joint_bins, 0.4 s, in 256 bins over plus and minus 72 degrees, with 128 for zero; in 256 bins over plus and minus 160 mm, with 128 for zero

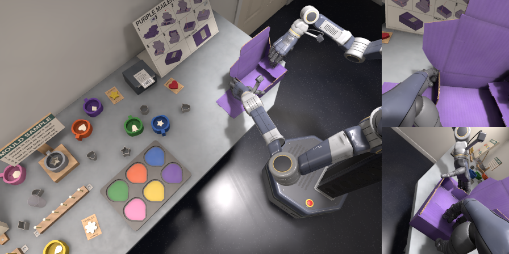R joints 31 40 -43 82 62 -89 -57, 508 -109 76, 4 4 -100, 20 98 5, 44, tips 15 24 125, 21 84 128, 4 83 129, -12 71 122, -28 71 109. L joints 49 67 -105 81 92 -25 43, 553 80 45, -13 -74 -66, -98 -1 20, 96, tips 17 32 112, 21 -125 112, 3 -123 115, -13 -117 115, -28 -113 96. Torso joints 571. Base. Camera 361 817 1183, 23 -33 -92, -81 -59 1

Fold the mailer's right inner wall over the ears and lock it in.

128 128 128 128 128 128 128 81 128 128 128 128 115 126 128 119 125 128 128 128 128 129 127 128 128 128 128 128 128 128 255 126 125 129 128 129 129 128 128 128 128 128 128 128 128 128 128 128 128 128
